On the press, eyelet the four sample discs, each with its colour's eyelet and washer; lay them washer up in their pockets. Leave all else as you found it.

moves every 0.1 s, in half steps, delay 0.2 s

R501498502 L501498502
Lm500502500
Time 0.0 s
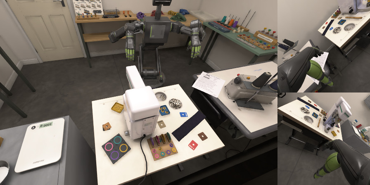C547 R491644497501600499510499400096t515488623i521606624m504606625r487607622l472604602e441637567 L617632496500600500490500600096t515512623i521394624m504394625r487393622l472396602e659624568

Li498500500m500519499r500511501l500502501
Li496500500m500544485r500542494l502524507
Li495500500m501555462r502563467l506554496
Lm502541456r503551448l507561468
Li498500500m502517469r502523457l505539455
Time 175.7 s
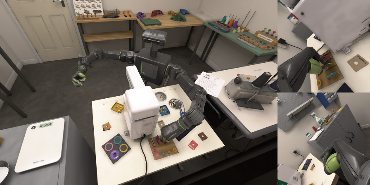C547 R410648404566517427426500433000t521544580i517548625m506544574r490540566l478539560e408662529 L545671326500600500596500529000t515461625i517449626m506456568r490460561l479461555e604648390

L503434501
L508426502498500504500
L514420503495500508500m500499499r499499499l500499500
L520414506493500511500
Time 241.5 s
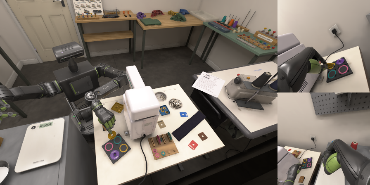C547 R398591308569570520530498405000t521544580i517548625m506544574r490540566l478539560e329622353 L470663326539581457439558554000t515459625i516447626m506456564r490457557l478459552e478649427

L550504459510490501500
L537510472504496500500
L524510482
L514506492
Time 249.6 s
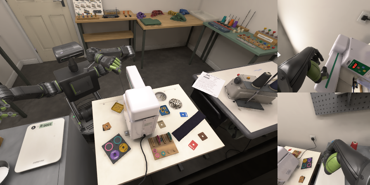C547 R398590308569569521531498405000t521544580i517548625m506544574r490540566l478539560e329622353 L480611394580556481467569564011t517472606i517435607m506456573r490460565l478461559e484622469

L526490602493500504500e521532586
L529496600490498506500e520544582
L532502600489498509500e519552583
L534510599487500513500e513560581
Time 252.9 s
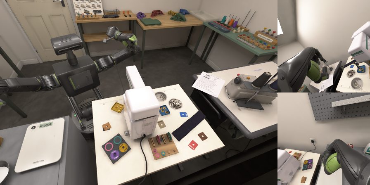C547 R394578312570569517526498403000t521544580i517548625m506544574r490540566l478539560e327609360 L498602448567564463454575547013t517473607i517433608m506456574r490460566l478461560e497639517

B490543446
B490547440
B489552434
L504500500 B488556430
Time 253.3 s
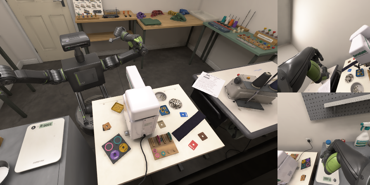C547 R384578323572569507512498401000t521544580i517548625m506544574r490540566l478539560e325609380 L507602443561564453461575553013t517473607i517433608m506456574r490460566l478461560e515639512

B487559426
B487561423
B487564419
B487566418
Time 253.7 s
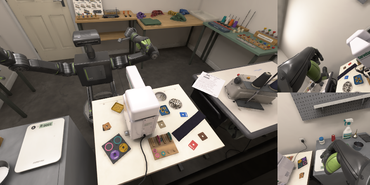C547 R373578343572569492491498400000t521544580i517548625m506544574r490540566l478539560e327609410 L519602434550564442472575560013t517473607i517433608m506456574r490460566l478461560e541639500

B487566418
B487566417
B487566417
B487564420
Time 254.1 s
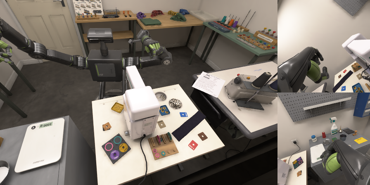C547 R366578367567569475467498406000t521544580i517548625m506544574r490540566l478539560e337609444 L529602421534564431488575565013t517473607i517433608m506456574r490460566l478461560e566639479

B487562421
B488560425
B488558427
B489554432
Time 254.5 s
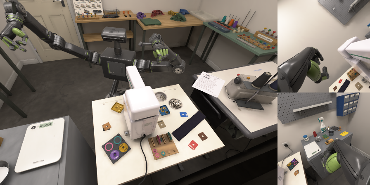C547 R365578393559570459445497417000t521544580i517548625m506544574r490540566l478539560e356609475 L536602405516564425504575566013t517473607i517433608m506456574r490460566l478461560e586639452

B489549438
B490545443
B491540449
B492535456
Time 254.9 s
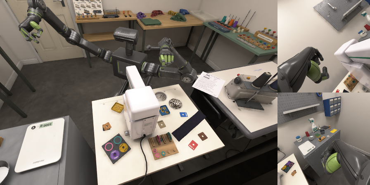C547 R369578414549570448429498430000t521544580i517548625m506544574r490540566l478539560e377609496 L539602390500564424517575563013t517473607i517433608m506456574r490460566l478461560e597639426

B492529463
B494523471
B496517478
B497511486
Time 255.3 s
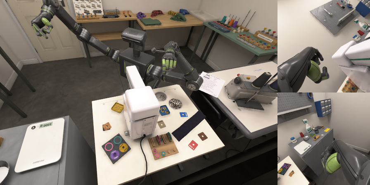C547 R374578428541570441420498440000t521544580i517548625m506544574r490540566l478539560e393609508 L539603380490564424526575560013t517473607i517433608m506456574r490460566l478461560e602639408

hold
hold
hold
hold
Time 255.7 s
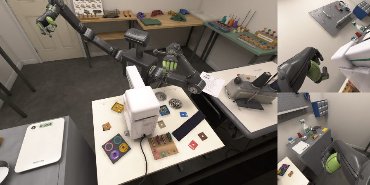C547 R376578432539570440417498444000t521544580i517548625m506544574r490540566l478539560e398609511 L538603377486564425529575559013t517473607i517433608m506456574r490460566l478461560e602639402

hold
hold
hold
hold
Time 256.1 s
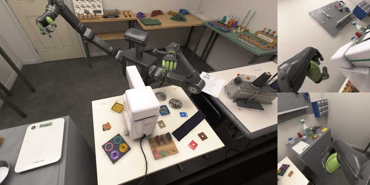C547 R375578432539570440417498444000t521544580i517548625m506544574r490540566l478539560e398609511 L538602378486564425529575559013t517473607i517433608m506456574r490460566l478461560e602639402

L504510483503506498500
L510524463507512493500
L518540442511518491500
L521550428514524489500
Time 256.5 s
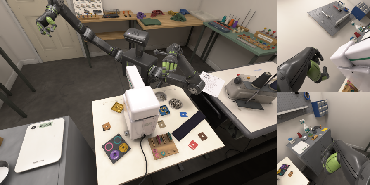C547 R375578432539569440417498444000t521544580i517548625m506544574r490540566l478539560e398609511 L539604375485566426532574560013t517473607i517433608m506456574r490460566l478461560e603641402

L522556418516526488500
L520558415518528487500
L514562416519528486500
L508564418519526486500
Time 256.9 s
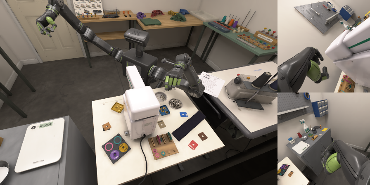C547 R375578432539570440417498444000t521544580i517548625m506544574r490540566l478539560e398609511 L543616359479575437548563560013t517473607i517433608m506456574r490460566l478461560e610654406

L501566419519526486500
L496568422521526485500
L490568424521524485500
L485570427522522482500
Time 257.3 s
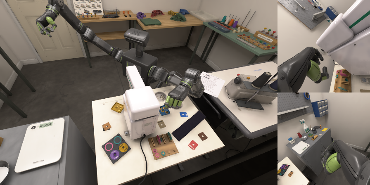C547 R375578432539570440417498444000t521544580i517548625m506544574r490540566l478539560e398609511 L545631342477586455567548557013t517473607i517433608m506456574r490460566l478461560e611658407

L480572430522522482500
L474574431523522483500
L469574435524520482500e443464453
L464574438523520481500
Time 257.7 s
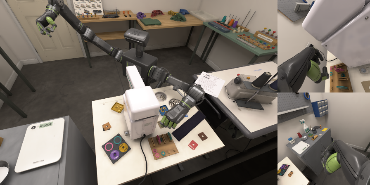C547 R375578432539570440417498444000t521544580i517548625m506544574r490540566l478539560e398609511 L542647327482595474581529551013t517473607i517433608m506456574r490460566l478461560e605653401

L461566442522518482500
L463566448520516483500
L471548461515510486500
L481530477509506492500
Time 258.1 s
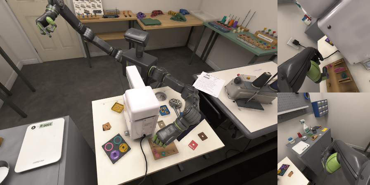C547 R375578432539570440417498444000t521544580i517548625m506544574r490540566l478539560e398609511 L534664314493600494591509541013t517473607i517433608m506456574r490460566l478461560e589646389

L492512491
L499502498
L501496502499500498500
L501496502
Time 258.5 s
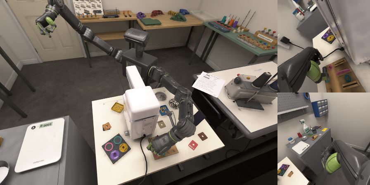C547 R375578431539570440417498444000t521544580i517548625m506544574r490540566l478539560e398609511 L531671309497600501593502537013t517473607i517433608m506456574r490460566l478461560e576645383

L501496502500500500500
hold
L501500502
L500516500
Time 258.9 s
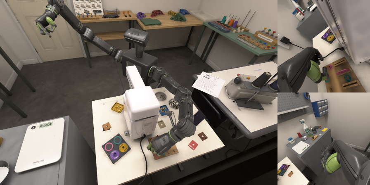C547 R375578432539570440417498444000t521544580i517548625m506544574r490540566l478539560e398609511 L531671309498600501593501537013t517473607i517433608m506456574r490460566l478461560e576645383

L501534497
L502550499
L501556502
L501546502
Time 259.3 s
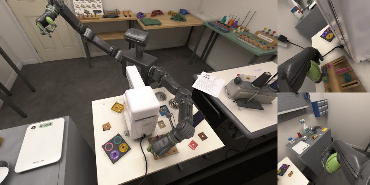C547 R375578432539570440417498444000t521544580i517548625m506544574r490540566l478539560e398609511 L531676309498600501593501537013t517473607i517433608m506456574r490460566l478461560e577647383

L499530503e510508505
L499512503
L501500502498498501500
hold
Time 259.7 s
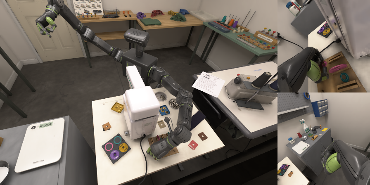C547 R375578431539570440417498444000t521544580i517548625m506544574r490540566l478539560e398609511 L531685309498600501593501537013t517473607i517433608m506456574r490460566l478461560e580651383

L499498503500500500500
Li500501500
hold
hold
L501500502
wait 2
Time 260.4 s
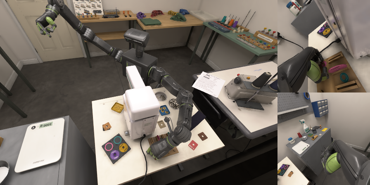C547 R375578432539570440417498444000t521544580i517548625m506544574r490540566l478539560e399609511 L531685309498600501593502538013t517473606i517434608m506456574r490460566l478461560e581651383

Lt501495500i501505500
hold
Lt500496500i500505500
Lt500498500i500505500
L498500501t500502500i500501500
Lt500501499i500502499m500500498r500500498l501500498
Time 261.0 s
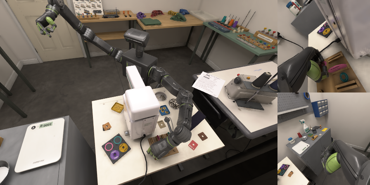C547 R375578432539570440417498444000t521544580i517548625m506544574r490540566l478539560e398609511 L532685309498600501593502538007t518469606i518438608m506456574r490460566l478461560e581651384

Lt500500499m500500497r500500497
Lt500498499i500502499m500500497l501500497
Lm500500497r500500497
hold
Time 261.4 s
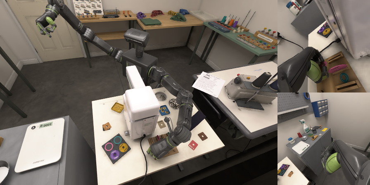C547 R375578432539570440417498444000t521544580i517548625m506544574r490540566l478539560e399609511 L531685309498600501593502538007t518470606i518439607m506456572r490460564l479461558e580651383

Lm500500498r500499498l500499498
hold
hold
L501482502
L501462502
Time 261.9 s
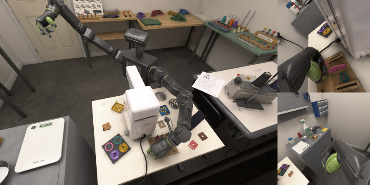C547 R375578432539570440417498444000t521544580i517548625m506544574r490540566l478539560e399609511 L531685309498600501593502538007t518469606i518439607m506456569r490459561l479460555e580651383

L498444501
L499436503
L505434511499498503500
L511438526501496506500
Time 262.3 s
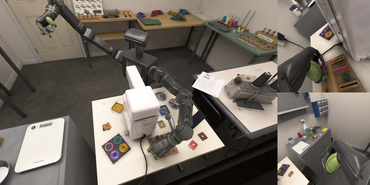C547 R375578432539570440417498444000t521544580i517548625m506544574r490540566l478539560e399609511 L532677309497600501593502538006t518469606i518439608m506456569r490459561l479460555e579648383

L525446548504490514500
L534450570505486520500e591510547
L539452582508484524500
L537452585508484524500
